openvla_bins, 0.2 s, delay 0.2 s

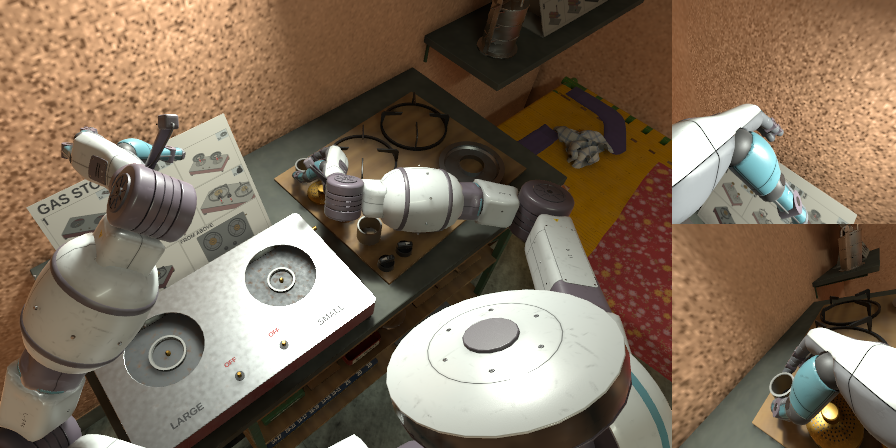R -77 -146 1300, -66 2 75, 55 -67 50, 24, tips 21 26 153, 22 87 154, 9 54 88. L -333 -127 830, 2 -28 96, 98 18 3, 119, tips 21 13 152, 30 -130 154, 6 -130 154. Camera 1013, 2 -59 -81

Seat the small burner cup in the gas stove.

125 134 98 128 120 118 19 128 128 128 128 128 128 128 128 127 128 128 128 128 128 128 255 128 128 128 128 128 128 128 128 128
